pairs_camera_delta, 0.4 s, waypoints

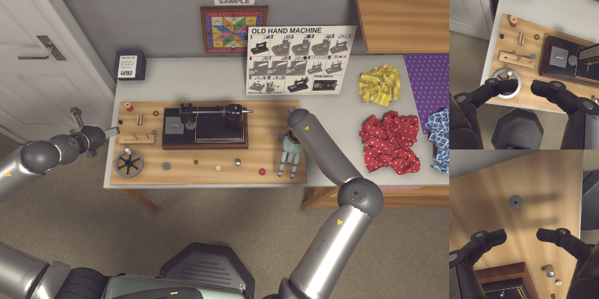R 248 6 1176, 1 35 94, -17 92 -34, 36, tips 0 -31 131, 23 102 129, 0 23 130, -23 102 129. L -386 -58 976, 8 -25 97, 97 -19 -12, 15, tips 0 17 129, 23 -102 129, 0 -16 131, -23 -103 129. Base. Camera 1199, -1 -34 -94

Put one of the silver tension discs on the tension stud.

R: position x=+18 y=+1 z=+44 rotation rx=+0.5 ry=-3.6 rz=-9.6 grip=+1 thumb thumb_x=+0 thumb_y=+4 thumb_z=-2 index index_x=+0 index_y=+1 index_z=+0 middle middle_x=+0 middle_y=+1 middle_z=+1 ring ring_x=+0 ring_y=+1 ring_z=+0 | L: position x=+0 y=+0 z=+1 rotation rx=+0.0 ry=-0.1 rz=+0.0 thumb thumb_x=+0 thumb_y=+0 thumb_z=+0 index index_x=+0 index_y=+0 index_z=+0 middle middle_x=+0 middle_y=-1 middle_z=+0 ring ring_x=+0 ring_y=+0 ring_z=+0 | base forward=+0 left=+0 turn_left=+0.0
